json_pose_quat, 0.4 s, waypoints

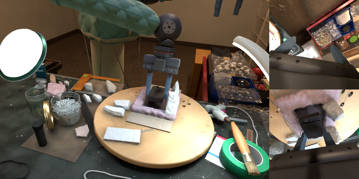R 896 -210 857, 22 -23 -95, 72 69 0, 49. L 756 214 1069, 0 0 -100, 0 100 0, 110. Camera 1339 -540 1189, -75 42 -51, 47 88 3
{"right": {"position": [0.896, -0.210, 0.857], "rotation": [0.151, 0.387, 0.907, -0.065], "gripper": 0.049}, "left": {"position": [0.756, 0.214, 1.069], "rotation": [0.001, 0.000, -1.000, -0.001], "gripper": 0.110}}

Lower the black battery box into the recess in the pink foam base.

{"right": {"position": [0.897, -0.212, 0.841], "gripper": 0.041}, "left": {"rotation": [0.000, 0.000, -1.000, -0.001]}}
